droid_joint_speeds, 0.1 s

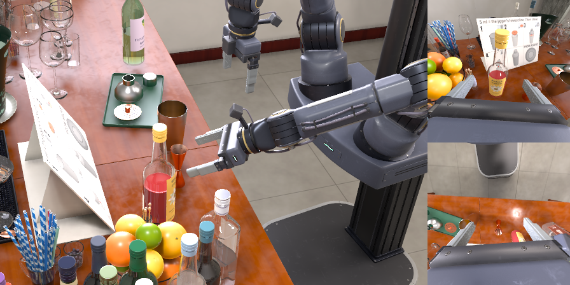R joints -44 31 -15 79 -10 82 33, 445 -20 321, 0 0 -100, 0 100 0, 110. L joints 29 36 37 99 14 5 -64, 632 136 240, 71 -50 -50, -58 -82 0, 110. Torso joints 483. Base. Camera 1232 1271 1294, -39 -68 -62, -89 45 6

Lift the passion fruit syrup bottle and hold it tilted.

[0.00, 0.00, 0.00, 0.00, 0.00, 0.00, 0.00, 0.00, -0.12, 0.63, -0.07, -0.27, -0.17, -0.29, -0.13, 0.00, 0.000, 0.000, 0.000, 0.00]
